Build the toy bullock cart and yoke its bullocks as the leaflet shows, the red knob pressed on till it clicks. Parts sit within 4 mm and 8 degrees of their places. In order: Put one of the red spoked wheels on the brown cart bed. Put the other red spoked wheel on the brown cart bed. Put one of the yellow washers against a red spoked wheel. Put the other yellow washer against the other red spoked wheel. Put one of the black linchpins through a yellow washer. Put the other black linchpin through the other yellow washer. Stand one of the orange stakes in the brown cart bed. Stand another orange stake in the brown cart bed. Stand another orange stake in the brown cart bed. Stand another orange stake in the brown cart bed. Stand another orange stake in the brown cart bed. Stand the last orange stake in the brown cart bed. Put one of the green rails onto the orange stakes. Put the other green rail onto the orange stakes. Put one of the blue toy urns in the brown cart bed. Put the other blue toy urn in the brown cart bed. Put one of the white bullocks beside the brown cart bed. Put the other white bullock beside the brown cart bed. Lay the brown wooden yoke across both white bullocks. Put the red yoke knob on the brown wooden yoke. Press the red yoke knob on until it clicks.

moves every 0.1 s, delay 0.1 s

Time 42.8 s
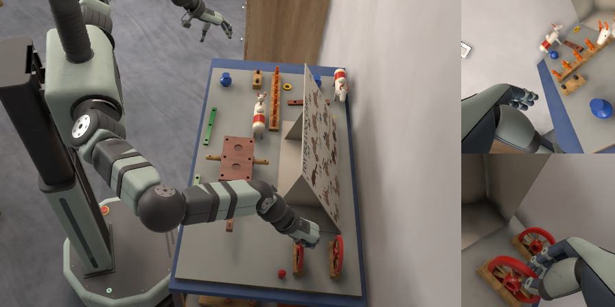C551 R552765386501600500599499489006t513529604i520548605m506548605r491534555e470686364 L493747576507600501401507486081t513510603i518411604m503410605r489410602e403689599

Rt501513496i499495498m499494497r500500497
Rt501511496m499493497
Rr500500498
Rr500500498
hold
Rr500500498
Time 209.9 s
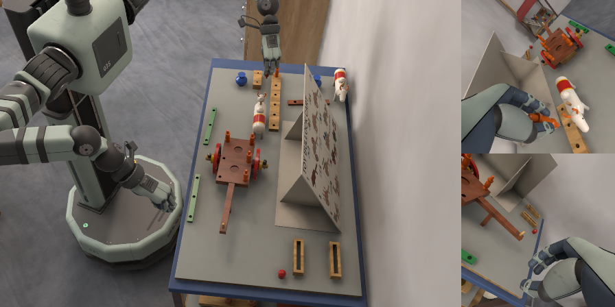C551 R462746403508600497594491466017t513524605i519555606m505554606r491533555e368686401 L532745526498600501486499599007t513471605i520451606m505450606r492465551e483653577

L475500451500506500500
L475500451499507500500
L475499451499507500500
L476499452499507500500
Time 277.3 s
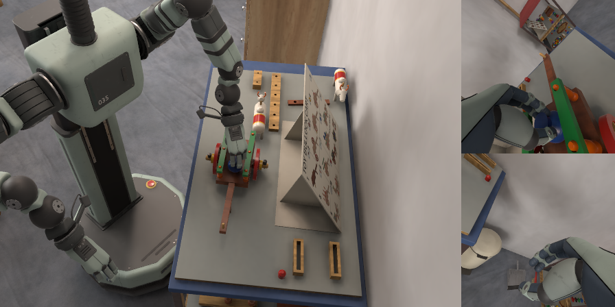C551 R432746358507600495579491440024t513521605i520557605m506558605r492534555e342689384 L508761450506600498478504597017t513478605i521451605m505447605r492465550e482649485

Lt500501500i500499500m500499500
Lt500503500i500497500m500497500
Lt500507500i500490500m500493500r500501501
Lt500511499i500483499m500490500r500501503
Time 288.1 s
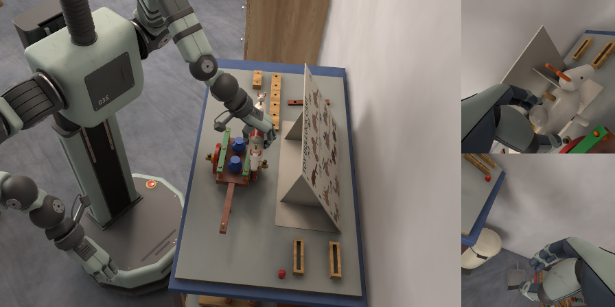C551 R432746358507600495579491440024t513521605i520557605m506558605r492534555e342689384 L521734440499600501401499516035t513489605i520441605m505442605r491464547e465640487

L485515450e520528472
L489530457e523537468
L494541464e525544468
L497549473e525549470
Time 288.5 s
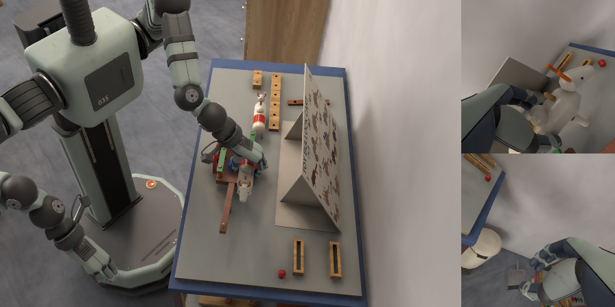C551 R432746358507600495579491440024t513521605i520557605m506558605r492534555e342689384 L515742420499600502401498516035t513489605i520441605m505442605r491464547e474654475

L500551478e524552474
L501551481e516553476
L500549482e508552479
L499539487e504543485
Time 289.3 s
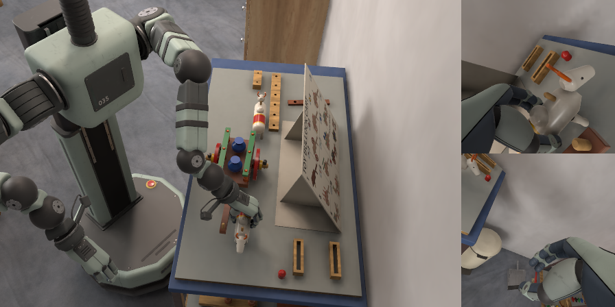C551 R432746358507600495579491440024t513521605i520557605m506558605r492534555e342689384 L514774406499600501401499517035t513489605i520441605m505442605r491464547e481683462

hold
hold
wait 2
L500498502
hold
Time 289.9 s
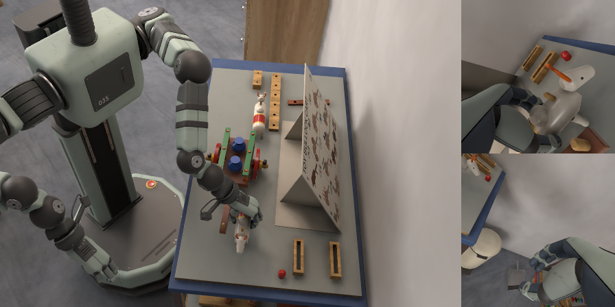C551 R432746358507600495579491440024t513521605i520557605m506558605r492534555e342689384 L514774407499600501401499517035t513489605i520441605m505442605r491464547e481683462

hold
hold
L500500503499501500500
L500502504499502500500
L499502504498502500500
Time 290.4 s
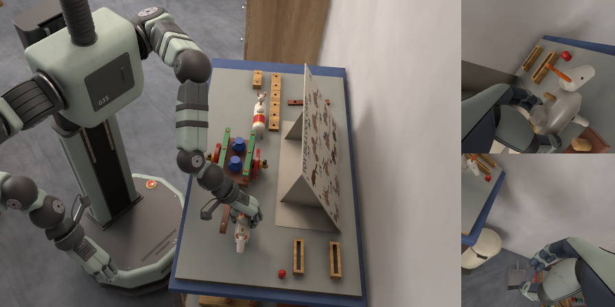C551 R432746358507600495579491440024t513521605i520557605m506558605r492534555e342689384 L515774407499600501402499517035t513489605i520441605m505442605r491464547e482682463

L499502504498502499500
L500503503499502499500
L500503502
L500502502
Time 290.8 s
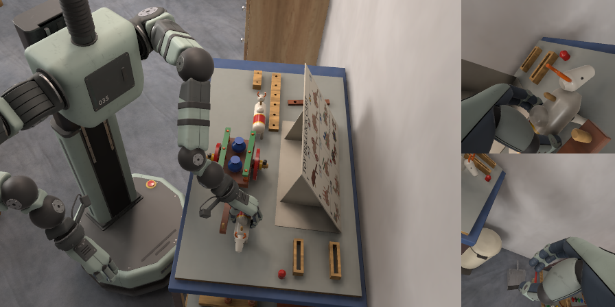C551 R432746358507600495579491440024t513521605i520557605m506558605r492534555e342689384 L515776408500600499402500520035t513489605i520441605m505442605r491464547e483682463

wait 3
Lt500494499i500503499m500503499
L500499501t501500500i500501500m500501500
Lt500501500i500499500m500499500
hold
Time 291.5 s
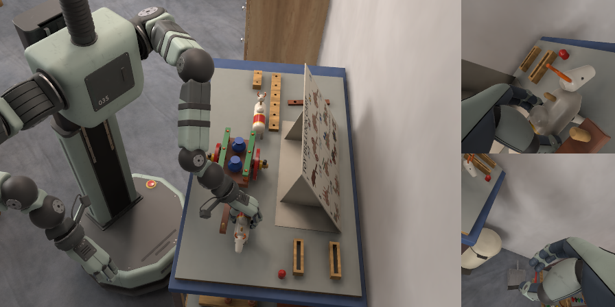C551 R432746358507600495579491440024t513521605i520557605m506558605r492534555e342689384 L515776408500600499402500520038t513491605i520440605m505441605r491464547e483683463

L500499502t500501500i500498500m500498500
hold
Lt500505500i500495500m500495500
Lt500503500i500493500m500492500r500501504
Lt500501500
Lt500498500r500500505
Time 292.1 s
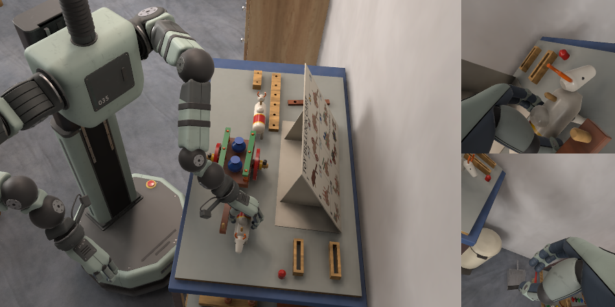C551 R432746358507600495579491440024t513521605i520557605m506558605r492534555e342689384 L515776408500600499402500520047t513494605i520435605m505435606r491465549e483683463

Lt500497500r501501505
Lt500496500
Lr500501503
hold
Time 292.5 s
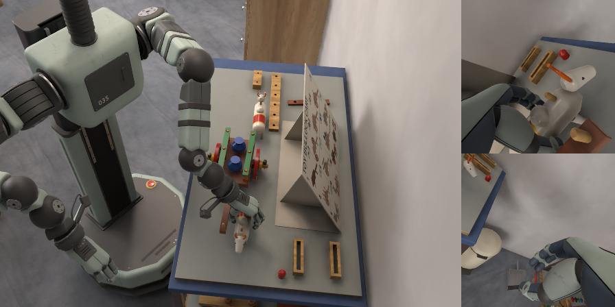C551 R432746358507600495579491440024t513521605i520557605m506558605r492534555e342689384 L515776408500600499402500520047t513491605i520433605m505432605r492466554e483683463

Lt500498500r500500501
L500494501
L500484501t500498500
L500475503t500502500i499496500m500496500
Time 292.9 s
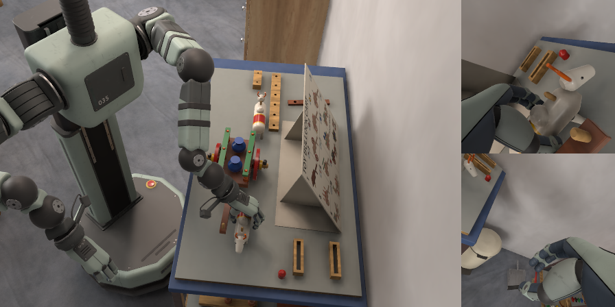C551 R432746358507600495579491440024t513521605i520557605m506558605r492534555e342689384 L515775408500600499402500520045t513490605i520433605m505432605r492466555e483681464

L500471506500500501500
L501471516500500502500t500503500
L505471531501499504500
L507472543501499505500
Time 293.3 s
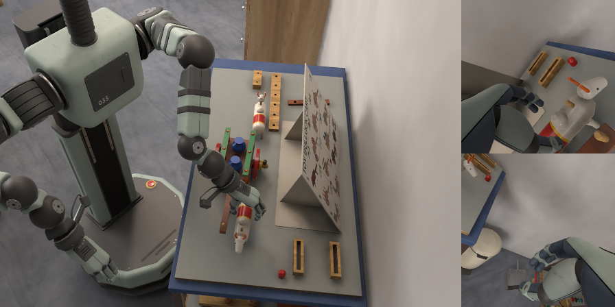C551 R432746358507600495579491440024t513521605i520557605m506558605r492534555e342689384 L515763412498600499402498520051t513492605i520429605m505428605r492466555e486669471

L508473549501498506500
L507476551501498506500
L507480553502499507500
L507487555502499507500
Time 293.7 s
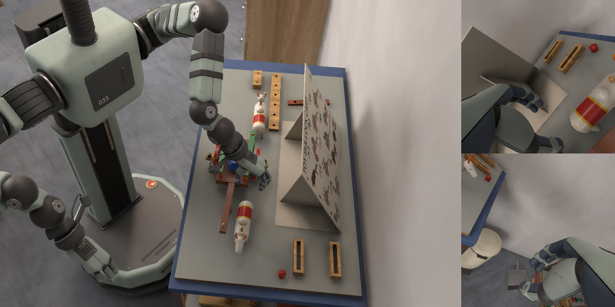C551 R432746359507600495579491440024t513521605i520557605m506558605r492534555e342689384 L518753431490600501402490518052t513493605i519429605m505428605r492466555e494656489

L508493557502498507500
L509497558502498507500e519493550
L509498558502499507500e518497552
L509500558501499507500
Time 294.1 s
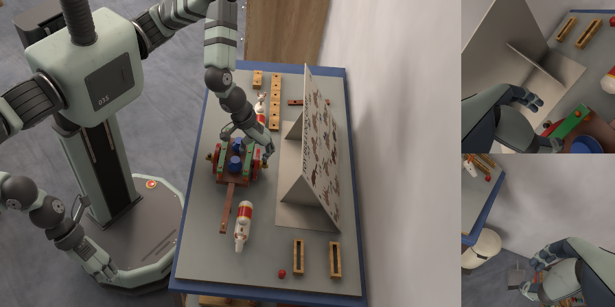C551 R432746358507600495579492440024t513521605i520557605m506558605r492534555e342690384 L522750454480598503403480515052t513493605i519429605m505428605r492466555e502652510

L509500557501498506500
L508502557501498506500
L508505557502499507500
L508511556502499507500
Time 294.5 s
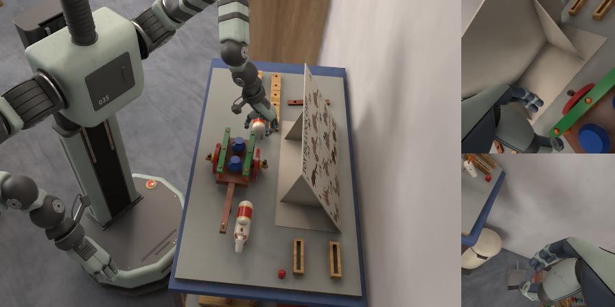C551 R432746358507600495579491440024t513521605i520557605m506558605r492534555e342690384 L526751478471596504405471513052t513493605i519429605m505428605r492466555e506653533

L508515555501498507500
L507519553501498506500
L507520550501499506500e500524543
L506520541501499505500e501523533
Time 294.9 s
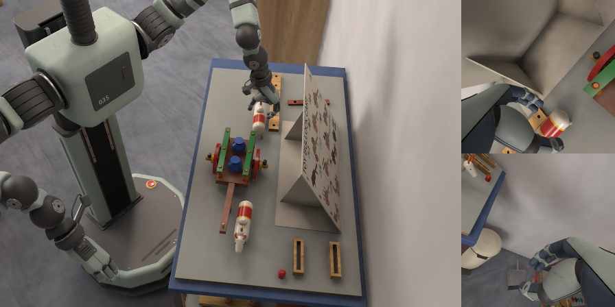C551 R432746359507600495579491440024t513521605i520557605m506558605r492534555e342689384 L529757500462592505408462511052t513493605i519429605m505428605r492466555e507661553

L503520527501499503500e503518518
L501515514
L500508505
hold
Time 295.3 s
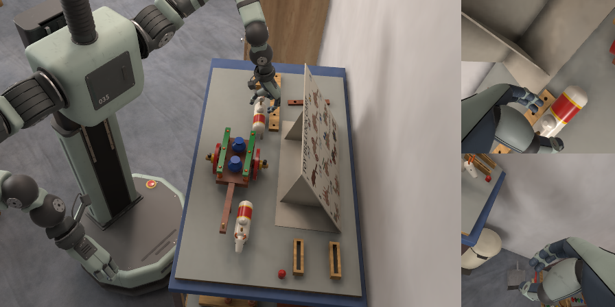C551 R432746359507600494579491440024t513521605i520557605m506558605r492534555e342689384 L531764510458591505410458509052t513493605i519429605m505428605r492466555e507667558

hold
hold
hold
hold
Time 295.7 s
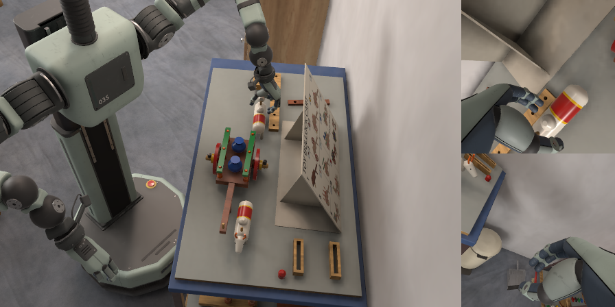C551 R432746359507600495579491440024t513521605i520557605m506558605r492534555e342689384 L531764509458591505410458509052t513493605i519429605m505428605r492466555e507667558

L499499499
hold
hold
hold
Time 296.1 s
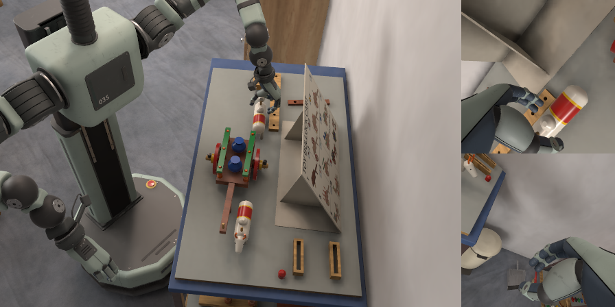C551 R432746359507600495579491440024t513521605i520557605m506558605r492534555e342689384 L530764509458591505410458509052t513493605i519429605m505428605r492466555e508667558

L499507501
L499514501
L500518502
L500518502
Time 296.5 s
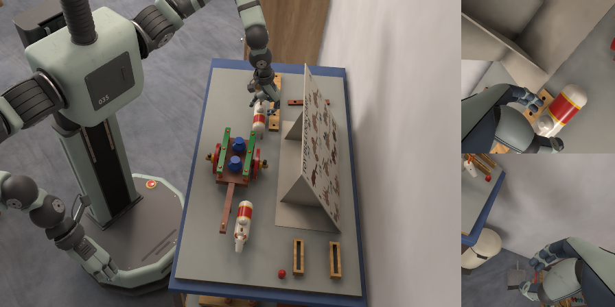C551 R432746359507600495579491440024t513521605i520557605m506558605r492534555e342689384 L530768509458591505410458509052t513493605i519429605m505428605r492466555e509669557

L499517501
L499515501
L499509501
hold
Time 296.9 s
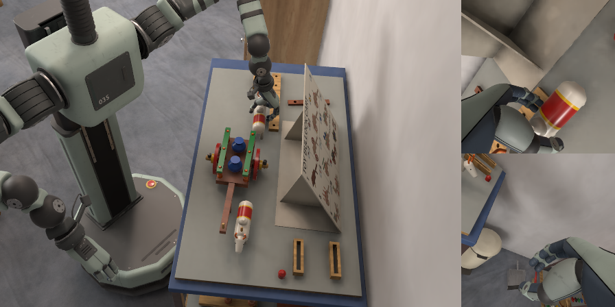C551 R432746359507600495579491440024t513521605i520557605m506558605r492534555e342689384 L530775509458591505410458509052t513493605i519429605m505428605r492466555e512672555

hold
Lt500498500i500502500m500502500
L499500501t500495500i500505500m500505500
hold
Lt500495500i500505500m500505500
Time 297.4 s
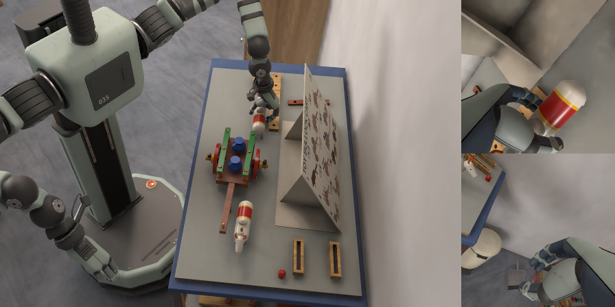C551 R432746359507600495579491440024t513521605i520557605m506558605r492534555e342689384 L530775509458591505410458509046t513490605i519432605m505431606r492466555e512672555

Lt500496500i500505500m500505500
Lt500496500i500505500m500505500
Lt500496500i500505500m500505500
Lt499500500i500501500m500501500
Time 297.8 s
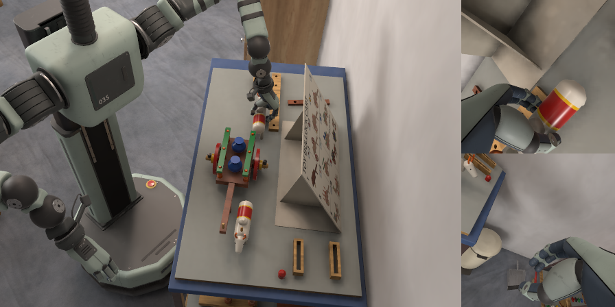C551 R432746359507600495579491440024t513521605i520557605m506558605r492534555e342689384 L530775509458591505410458509038t513486605i520437605m505436606r492466555e512672555

Lt500495499i500502499m500502499
Lt500490498i500503499m500504498r500500497
Lt501488498i500505499m500505498
hold
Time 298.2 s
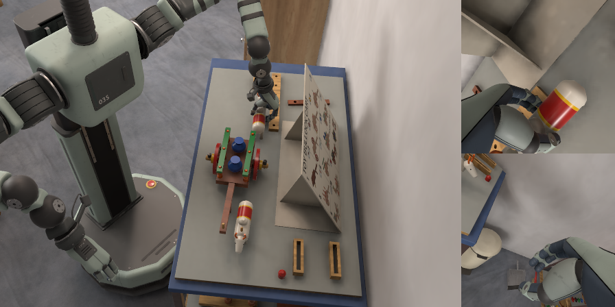C551 R432746359507600495579491440024t513521605i520557605m506558605r492534555e342689384 L530775509458591505410458509036t513485604i520437605m505437605r492466554e512672555

Lt501489498i499507499m500507498r500500498
Lr500500498
Lr500500498
L499497500m500506499r500500498
L499490499499502500500
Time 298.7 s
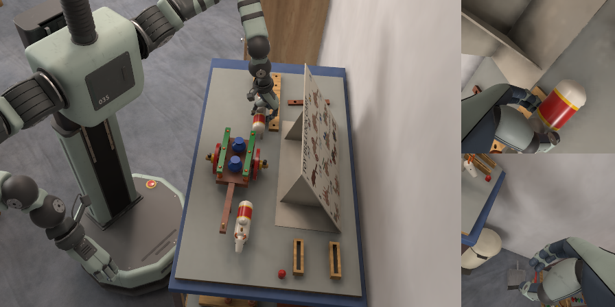C551 R432746359507600495579491440024t513521605i520557605m506558605r492534555e342689384 L530775509458591505410458509035t513485604i519437605m505437605r492466550e512672555

L498481496499505500500r500500498
L496474491500510500500
L494470487500515500500e492485498
L493466484500518500500i500506499r500499499e491484498
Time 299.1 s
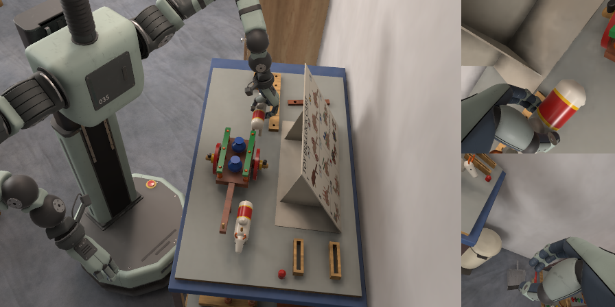C551 R432746359507600495579491440024t513521605i520557605m506558605r492534555e342689384 L529766506459591510412458522035t513485604i519437605m505437605r492466549e509667556

L493465484500519500500
L492464484500520500500
L492464483500520500500
L492464483500520500500r500499499
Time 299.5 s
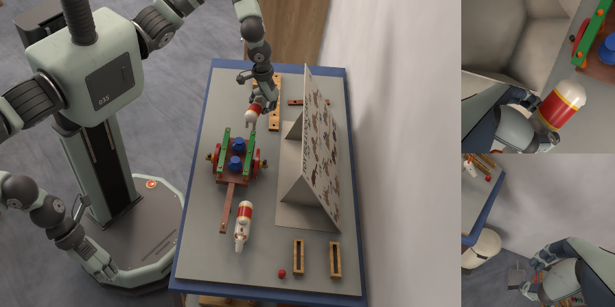C551 R432746359507600495579491440024t513521605i520557605m506558605r492534555e342689384 L526752500464591521421458545035t513485604i520437605m505437605r492465548e504659555

L492465483500519500500
L492468483500519501500
L493472483499519501500
L493478484499520500500
